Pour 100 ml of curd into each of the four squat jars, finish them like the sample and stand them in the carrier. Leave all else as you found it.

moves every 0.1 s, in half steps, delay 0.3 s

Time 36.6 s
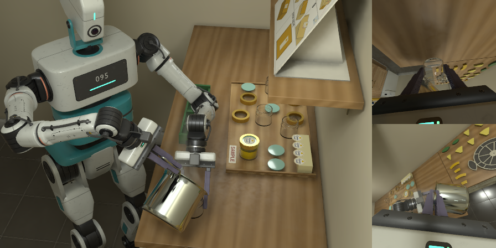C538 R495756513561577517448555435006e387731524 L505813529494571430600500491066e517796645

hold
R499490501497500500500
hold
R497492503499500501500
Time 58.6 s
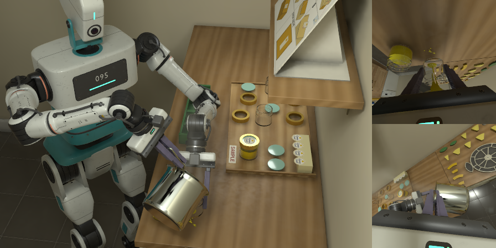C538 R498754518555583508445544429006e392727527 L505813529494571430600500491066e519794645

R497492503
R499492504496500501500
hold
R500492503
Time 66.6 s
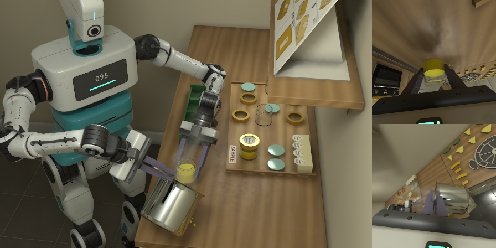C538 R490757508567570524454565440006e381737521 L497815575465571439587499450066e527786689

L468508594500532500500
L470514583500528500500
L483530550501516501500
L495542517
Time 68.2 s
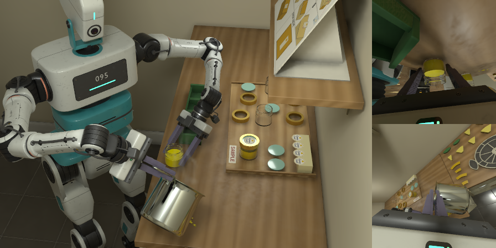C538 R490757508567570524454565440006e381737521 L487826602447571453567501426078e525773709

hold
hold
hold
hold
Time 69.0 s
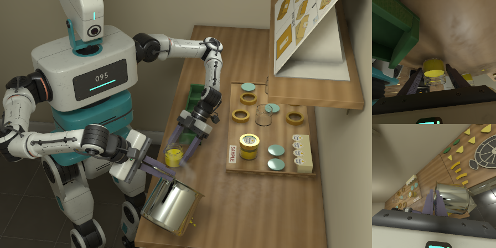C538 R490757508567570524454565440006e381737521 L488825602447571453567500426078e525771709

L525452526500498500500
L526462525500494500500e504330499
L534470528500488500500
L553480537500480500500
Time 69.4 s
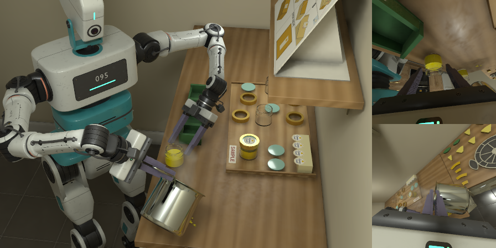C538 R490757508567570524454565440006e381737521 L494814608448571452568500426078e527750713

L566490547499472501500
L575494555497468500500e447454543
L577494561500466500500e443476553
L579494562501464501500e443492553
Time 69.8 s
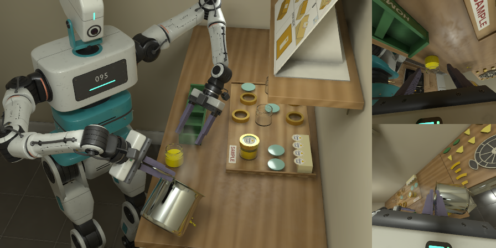C538 R490757508567570524454565440006e381737521 L505810615456571445578500437086e521723716

L579496562501464501500e446502550
L580496564501464499500e447510546
L580496564501466499500e451518542
L580494564500464500500e454522536
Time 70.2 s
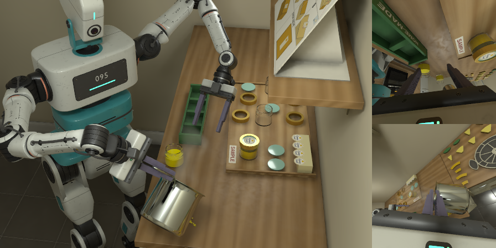C538 R490757508567570524454565440006e381737521 L525808630475570434593500464086e508721727

L583494564500464500500e460530533
L582494565501464501500e464528529
L582494565501464499500e472528520
L582496565501464499500e478518515
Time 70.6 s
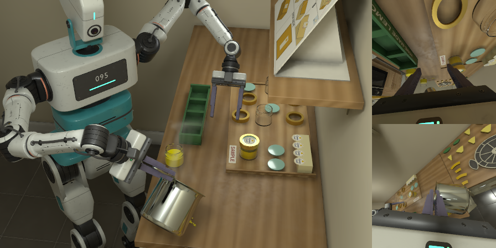C538 R490757508567570524454565440006e381737521 L541807643491570430599500488086e497726736

L582494565500464500500e486512509
R499494501 L582498565500464500500e490514507
L580502564501466499500e496512504
L563506553501472499500
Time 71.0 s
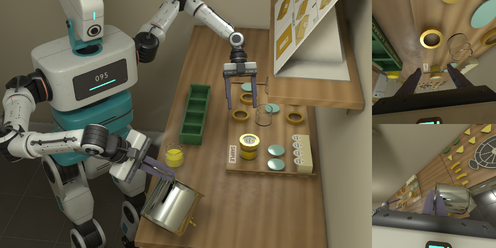C538 R490757508567570524454565440006e381737521 L559806657510571430599501515086e492730740

L545508537501480499500
L524506521500488500500
hold
hold
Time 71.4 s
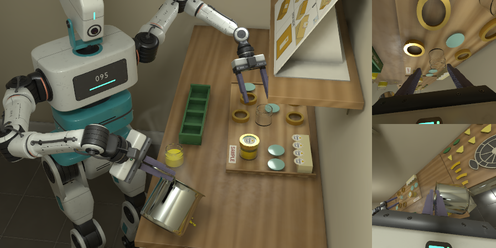C538 R490757508567570524454565440006e381737521 L574807668525571434593500536086e492732741

hold
hold
hold
hold
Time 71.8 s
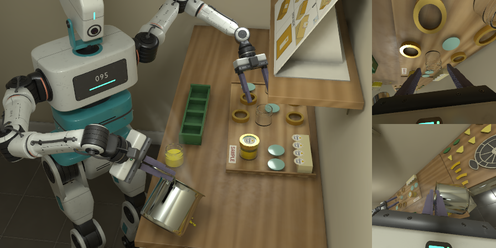C538 R490757508567570524454565440006e381737521 L575807669526571435593500538086e492732741

L501514493
L505530483
L509542476
L511546474
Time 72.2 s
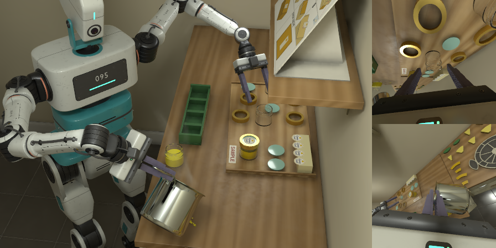C538 R490757508567570524454565440006e381737521 L575809668526571435593500538086e493733740

L511544474
L509538476
L508532477
L507524481
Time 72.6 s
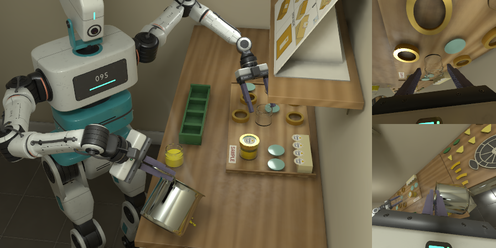C538 R490757508567570524454565440006e381737521 L577819662526571434593500537086e499737738

L504514490
hold
hold
L499500501500500500472
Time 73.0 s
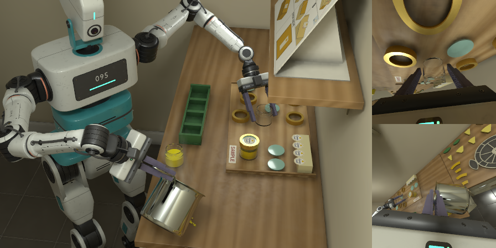C538 R490757508567570524454565440006e381737521 L579824659526571434593500538086e504739736

hold
hold
L499498501
hold
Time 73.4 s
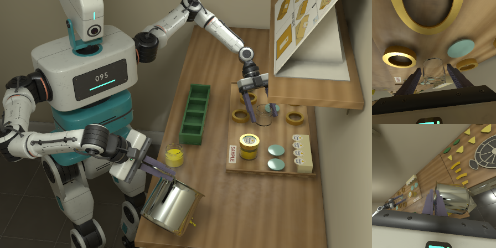C538 R490757508567570524454565440006e381737521 L579824659526571435593500538083e504739736

hold
L500498500500500500492
hold
hold
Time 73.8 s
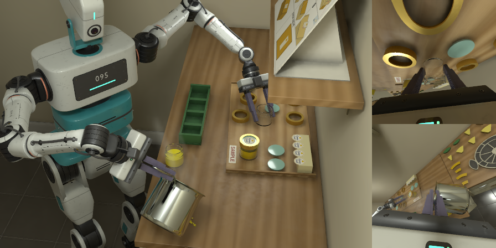C538 R490757508567570524454565440006e381737521 L579824659526571435593500538065e504739736

hold
L499480501
R499496501 L494462494
L480456466499504499500
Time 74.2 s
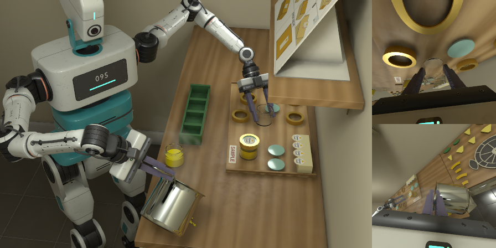C538 R490757508567570524454565440006e381737521 L579824659526571435593500538064e504739735

L463456434499508499500
L456456419500510500500
L452456415500510500500e517468483
L452456415500510500500e519470480
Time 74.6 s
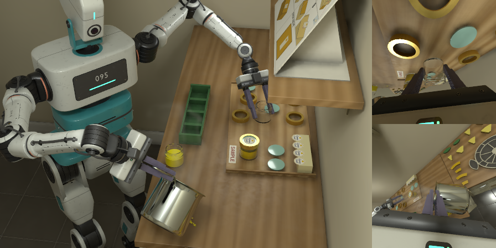C538 R491758509567570524454565440006e381737521 L575815651525571434594500535064e503735736

L452458415499510501500e522474477
L452462415497510500500e526484473
L452466412499512499500e531494474
R499492501501500499500 L450478410499512499500
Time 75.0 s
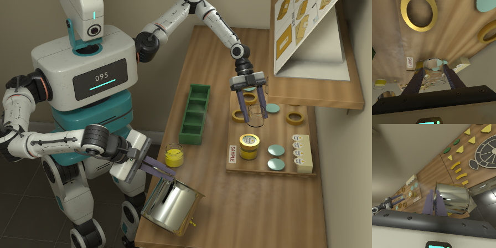C538 R490758508567570524454565440006e381737521 L564806632520571433596500528064e507728731

L447492408499510501500
L446500406499510501500
L447500408497510500500
L449502409497510500500
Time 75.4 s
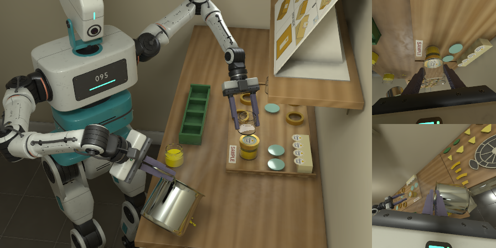C538 R491757508567570524454566441006e381737521 L553802612514571431598500520064e516729724

L452506409499510499500
L452512409500510500500
L450514410499510501500
L449514409497510500500
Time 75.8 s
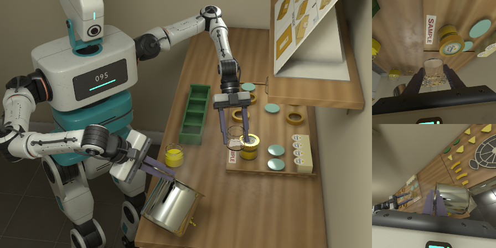C538 R491757508567570524454566441006e381737522 L542803591508571430599500512064e527748713

L446516409499510499500e517578402
L447516410499512499500
L447516410500512500500
L447516410500510500500
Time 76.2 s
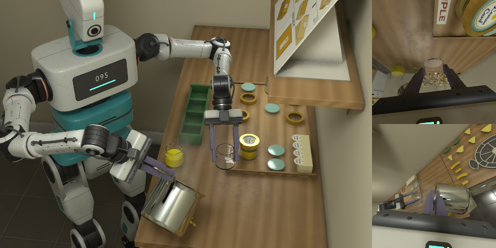C538 R491757508567570524454566441006e381737522 L531807571503571430600500504064e533770693

L450514410499510499500
L450514413497510500500
L450514419499508501500
L452508432
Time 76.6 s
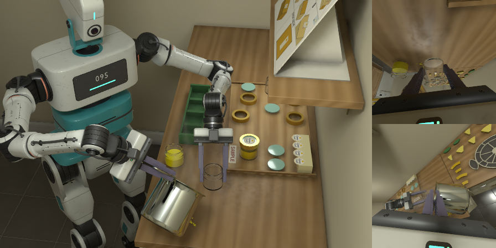C538 R491758508567570524454566441006e381737522 L520811550497571430600500495064e532781670

L454500441499502499500
L462496453
L471498467
L486498483
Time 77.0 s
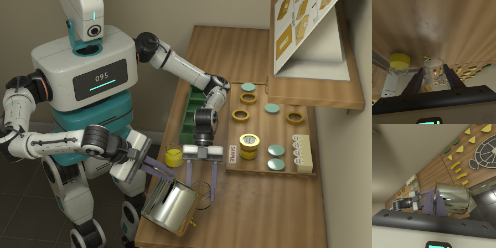C538 R491758508567570524454566441006e381737521 L508813533494571430600500491064e528785652

L496498496
hold
hold
hold
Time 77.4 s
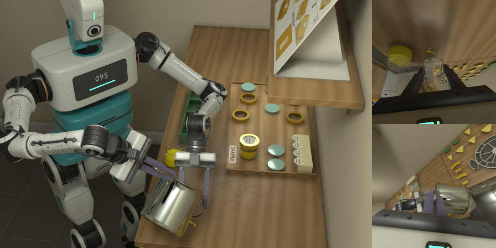C538 R491758508567570524454566441006e381737521 L505813529494571430600500491064e526786647

hold
hold
hold
R509490514493502507500
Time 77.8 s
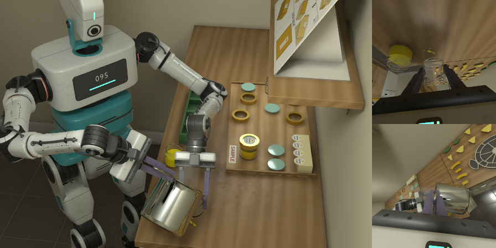C538 R491758508567570524454566441006e381737521 L505813529494571430600500491064e526786647

R519484527483502514500
R525482535480500514500
R522484532480500512500
R519488529482500513500
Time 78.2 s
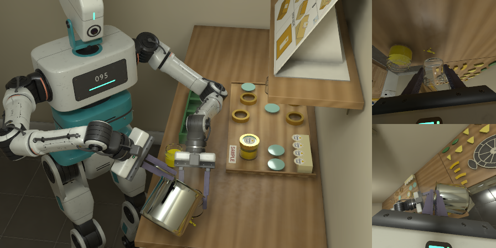C538 R494756512562577518448556436006e385733523 L505813529494571430600500491064e526786647

R519484527482500513500
R516486524485500510500e533466521
R510488515489500506500e521472515
R503492508493500504500
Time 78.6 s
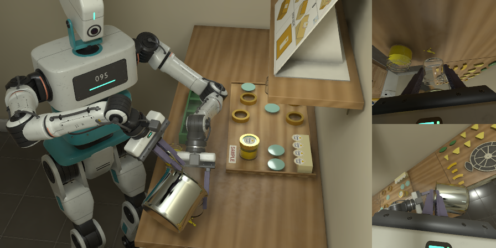C538 R498755518554584508444543430006e393726527 L505813529494571430600500491064e526786647

R502492507494498503500
hold
R500492503497500503500
hold
